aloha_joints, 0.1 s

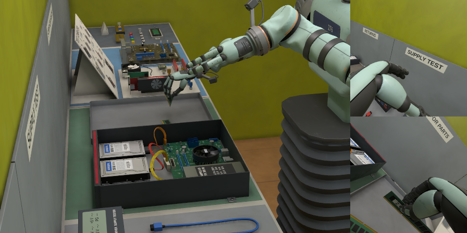R joints -6 60 -12 107 24 -31 53, 455 -417 120, 43 0 -90, 90 1 43, 0, tips 13 35 104, 18 44 105, 5 45 105. L joints 43 86 -17 134 69 -91 166, 483 294 488, 76 -47 -46, -54 -84 -4, 81, tips 13 10 103, 18 -89 104, 3 -89 105. Torso joints 357. Base. Camera 705 1477 898, -13 -90 -41, -99 15 -2
[0.748, 1.500, -0.295, 2.340, 1.196, -1.585, 2.901, 1.00, 0.013, 0.010, 0.103, 0.018, -0.089, 0.104, 0.003, -0.089, 0.105, -0.098, 1.048, -0.205, 1.865, 0.418, -0.534, 0.927, 0.00, 0.013, 0.035, 0.104, 0.018, 0.044, 0.105, 0.005, 0.045, 0.105, 0.357, 0.000, 0.000, 0.000]

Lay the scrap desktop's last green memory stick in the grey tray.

[0.748, 1.500, -0.296, 2.340, 1.197, -1.586, 2.901, 1.00, 0.013, 0.010, 0.103, 0.018, -0.089, 0.104, 0.003, -0.089, 0.105, -0.129, 1.122, -0.195, 1.698, 0.406, -0.267, 0.853, 0.00, 0.019, 0.068, 0.083, 0.015, 0.019, 0.090, 0.004, 0.032, 0.097, 0.357, 0.000, 0.000, 0.000]
